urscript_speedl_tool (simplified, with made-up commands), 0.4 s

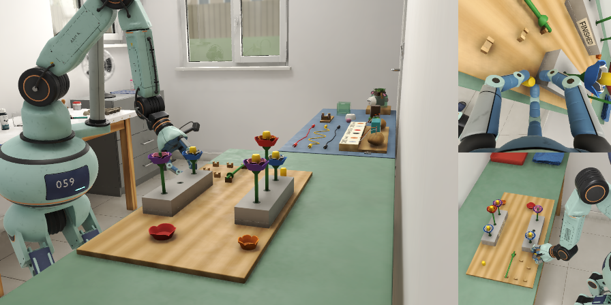R -126 362 1233, 52 71 -48, -33 -35 -87, 20, tips 0 -18 147, 15 9 147, -16 10 147. Base. Camera 406, -1 25 97, 100 3 0

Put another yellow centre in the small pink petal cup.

speedl(in_tool([0.008, 0.004, -0.009, 0.00, 0.00, 0.00]), a=5)
rq_move(255)
set_thumb([0.000, 0.009, -0.007])
set_index([-0.016, -0.012, -0.009])
set_middle([0.014, -0.011, -0.009])
set_base([0.000, 0.000, 0.000])
